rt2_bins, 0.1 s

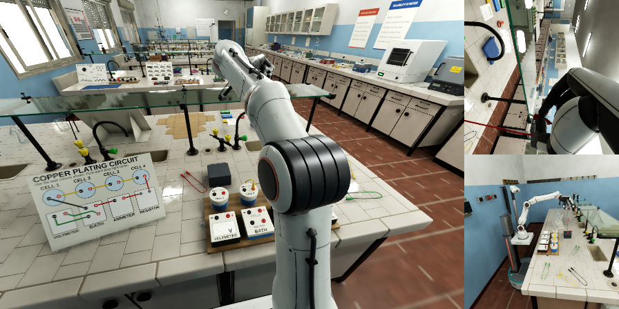R 733 -165 1391, 2 -84 -55, 98 -8 16, 0, tips 24 52 154, 26 78 156, 9 64 89, -15 61 79, -31 59 72. Base. Camera 28 140 1599, 80 -15 -59, -18 -98 0

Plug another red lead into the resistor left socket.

0 122 117 146 120 134 127 254 128 128 128 128 128 128 128 128 128 128 128 128 128 128 128 128 128 128
